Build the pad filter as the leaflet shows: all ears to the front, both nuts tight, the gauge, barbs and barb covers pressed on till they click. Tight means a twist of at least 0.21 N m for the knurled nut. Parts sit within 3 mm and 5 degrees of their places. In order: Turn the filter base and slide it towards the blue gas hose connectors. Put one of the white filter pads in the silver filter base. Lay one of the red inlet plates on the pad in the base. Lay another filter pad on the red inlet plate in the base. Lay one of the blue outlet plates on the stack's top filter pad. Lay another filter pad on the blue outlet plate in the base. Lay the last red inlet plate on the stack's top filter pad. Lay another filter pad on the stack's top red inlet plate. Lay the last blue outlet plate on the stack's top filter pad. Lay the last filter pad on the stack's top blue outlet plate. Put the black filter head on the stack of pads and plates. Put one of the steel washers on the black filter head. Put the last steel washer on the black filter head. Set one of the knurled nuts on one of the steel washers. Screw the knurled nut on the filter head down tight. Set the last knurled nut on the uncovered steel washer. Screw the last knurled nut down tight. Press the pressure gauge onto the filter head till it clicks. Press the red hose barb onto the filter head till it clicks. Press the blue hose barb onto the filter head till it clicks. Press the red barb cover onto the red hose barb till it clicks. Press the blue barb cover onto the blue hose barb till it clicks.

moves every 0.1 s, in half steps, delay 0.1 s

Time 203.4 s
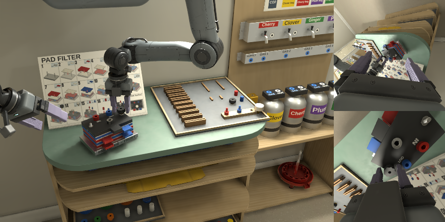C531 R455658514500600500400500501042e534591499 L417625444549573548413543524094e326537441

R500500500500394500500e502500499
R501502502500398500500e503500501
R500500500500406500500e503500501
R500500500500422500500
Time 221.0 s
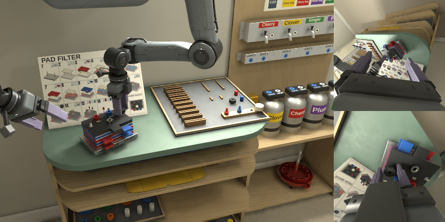C531 R456658514500600500465500406042e533591500 L417624444549573547413543524094e326537441

R499500498500500500460
R500500500500500500460
hold
hold
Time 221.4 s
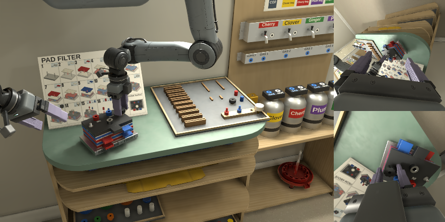C531 R455658514500600500465500407042e533591500 L417624444549573547413543524094e326537441

R500500500500500500467
R501500502500502500500
R501500502500516500500
R501500502500538500500
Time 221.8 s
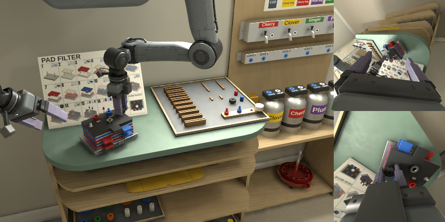C531 R455658514500600500464500407031e533591500 L417624444549573547413543524094e326537441

R501500502500562500500
R501500502500582500500
R501500502500596500500
R501500502500604500500
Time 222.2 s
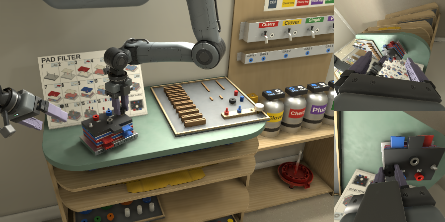C531 R455658514500600500428500431031e536591498 L417624444549573547413543524094e326537441

R501500502500608500500
R501500502500610500500
R501500502500610500500
R501500502500610500500
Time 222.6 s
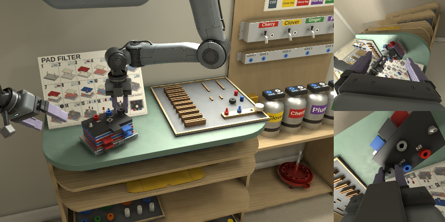C531 R455658514500600500400500505031e540590495 L417624444549573547413543524094e326537441

R501500502500610500500
R501500502500610500500
R503500501500608500500
R503500501500608500500
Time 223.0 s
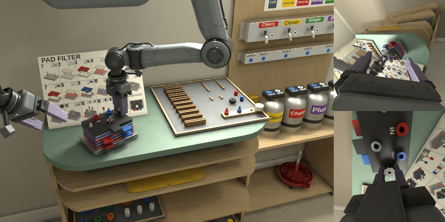C531 R455658514500600500429500570031e542589494 L417624444549573547413543524094e326537441

R503500501500608500500
R503500501500608500500
R503500501500608500500
R503500501500608500500
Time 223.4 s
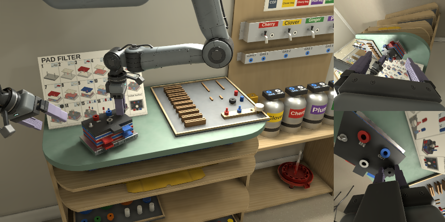C531 R455658514500600500514500599031e542589494 L417624444549573547413543524094e326537441

R503500501500608500500
R503500501500608500500
R503500501500608500500
R502500499500608500500e477506498
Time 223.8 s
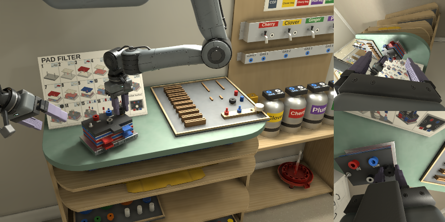C531 R455658514500600500583500556031e541589494 L417624444549573547413543524094e326537441

R502500499500608500500
R502500499500608500500
R502500499500606500500
R502500499500608500500
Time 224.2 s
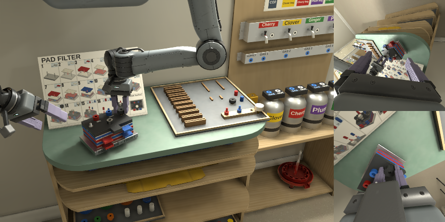C531 R455658514500600500597500477031e536590494 L417624444549573547413543524094e326537441

R502500499500608500500e480504491
R502500499500608500500e491502494
R500500500500602500500e501500497
R500500500500594500500e502500499
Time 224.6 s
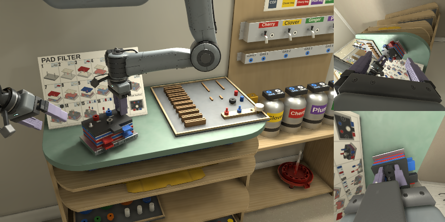C531 R455658514500600500549500413031e532591493 L417624444549573547413543524094e326537441

R500500500500578500500e502502499
R500500500500558500500e502502499
R500500500500532500500
R500500500500512500500
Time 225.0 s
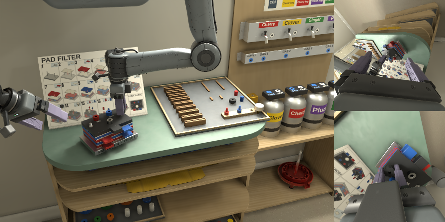C531 R455658514500600500491500400031e532591493 L417625444549573547413543524094e326537441

hold
hold
R500500500500500500511
hold
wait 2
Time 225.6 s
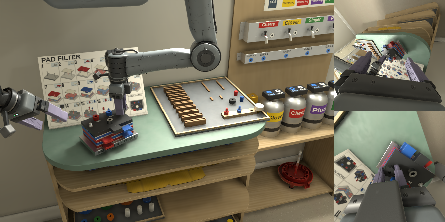C531 R455658514500600500486500401031e532591493 L417624444549573547413543524094e326537441

hold
hold
R500500500500492500500
R500500500500472500500
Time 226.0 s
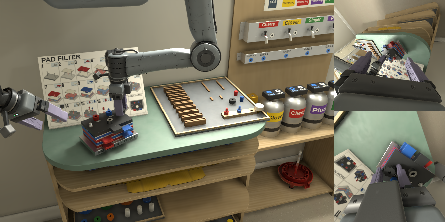C531 R455658514500600500486500401042e532591492 L417624444549573547413543524094e326537441

R501500502500450500500
R501500502500428500500
R500500500500412500500
R500500500500400500500
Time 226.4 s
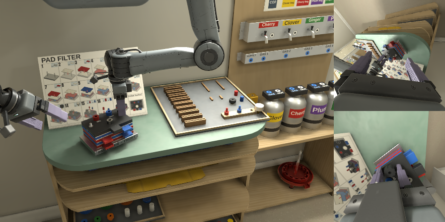C531 R456658514500600500530500405042e534591494 L417624444549573547413543524094e326537441

R500500500498394501500
R502500499498392501500
R501498497500392500500
R500498500500394500500
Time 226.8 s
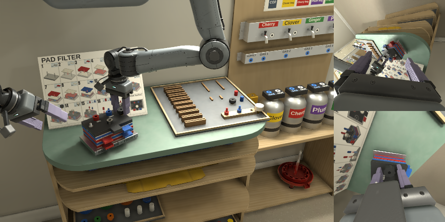C531 R456658514500600500590500457042e539589494 L417624444549573547413543524094e326537441

R498500501498392501500
R499500498498392501500
R500500500500394500500
R501500502500394500500
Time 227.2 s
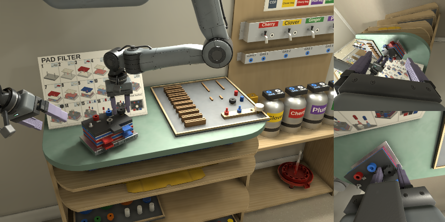C531 R455658514500600500593500537042e542589494 L417624444549573547413543524094e326537441

R500500500498392501500
R499500498498392501500
R499500498500392500500
R501500502500392500500
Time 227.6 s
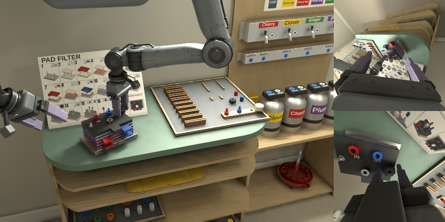C531 R455658514500600500535500594042e542588493 L417624444549573547413543524094e326537441

R501498502500392500500
R499500498500392500500
R500500500500392500500
R500500500500394500500
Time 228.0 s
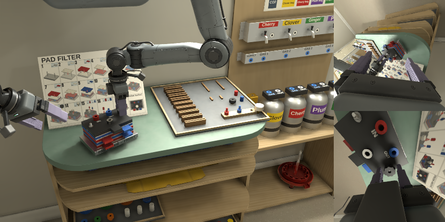C531 R455658514500600500454500589042e541589495 L417624444549573547413543524094e326537441

R499500498500394500500
R498500501500392500500
R500500500500392500500
R500500500499392498500
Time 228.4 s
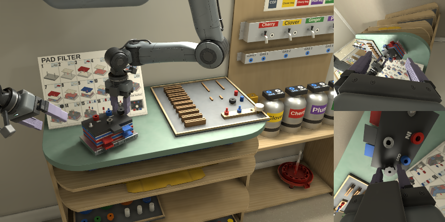C531 R455658514500600500404499527042e538590497 L417624444549573547413543524094e326537441

R500500500499392498500
R500500500500392500500e486504504
R500500500500394500500e500500496
R501502497499402498500e500500493
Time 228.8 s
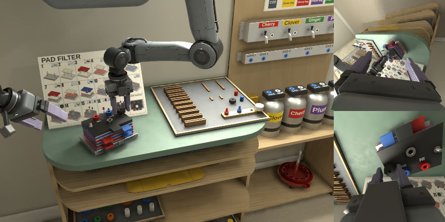C531 R455658514500600500415500447042e533591500 L417625444549573548413543524094e326537441

R499500498500414500500e501500497
R501500502500432500500
R503500501500452500500e499500503
R500500500500478500500
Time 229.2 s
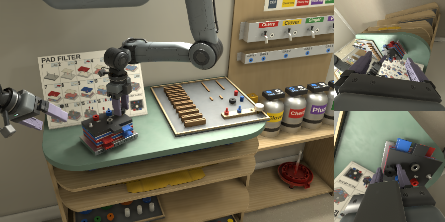C531 R456658514500600500460500409042e533592499 L417624444549573547413543524094e326537441

R500500500
R500500500500500500500
R500500500500500500460
R500500500500500500460
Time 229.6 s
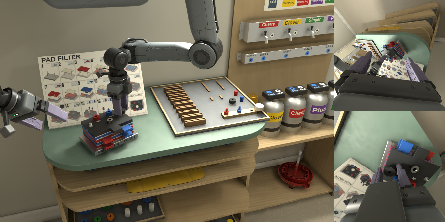C531 R456658514500600500465500406042e533591499 L417624444549573547413543524094e326537441

R500500500500500500460
hold
R500500500500500500462
hold
R501500502500508500500
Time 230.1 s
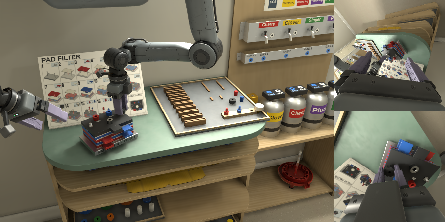C531 R455658514500600500465500406030e533591499 L417624444549573547413543524094e326537441

R501500502500528500500
R500500500500550500500
R501500502500572500500
R501500502500590500500
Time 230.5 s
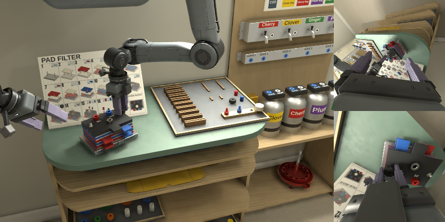C531 R455658514500600500447500415030e534591498 L417624444549573547413543524094e326537441

R501500502500602500500
R501500502500606500500
R501500502500608500500
R501500502500610500500
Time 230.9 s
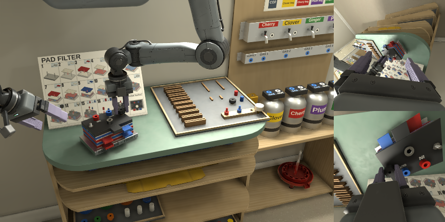C531 R455658514500600500404500473030e538590495 L417624444549573547413543524094e326537441

R501500502500610500500
R501500502500610500500
R501500502500610500500
R501500502500608500500
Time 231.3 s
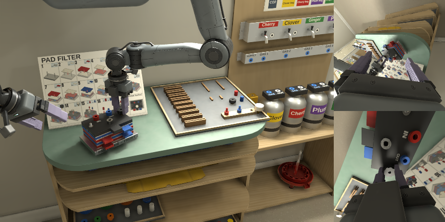C531 R455658514500600500415500553030e541589494 L417624444549573547413543524094e326537441

R503500501500608500500
R503500501500608500500
R503500501500610500500
R503500501500610500500
